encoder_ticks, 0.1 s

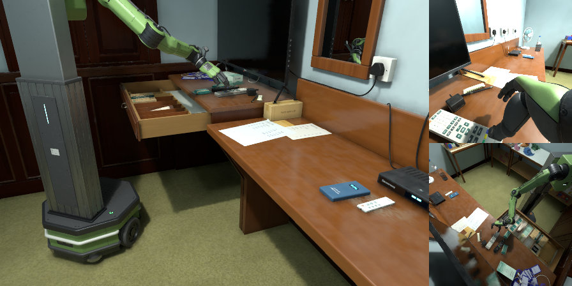R joints -6 49 73 -72 146, 354 -668 882, 43 -37 -82, -66 -75 0, 64, tips 15 7 125, 24 86 126, 7 86 125, -10 41 66. Torso joints 817. Base. Camera -1187 -1104 1226, 88 27 -39, 30 -95 0
1978,2603,2881,1226,3713,64,15,7,125,24,86,126,7,86,125,-10,41,66,817,0,0,2048

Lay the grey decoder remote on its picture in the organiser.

1973,2606,2885,1225,3717,65,15,7,125,24,86,126,7,86,125,-10,41,66,817,50,0,2035
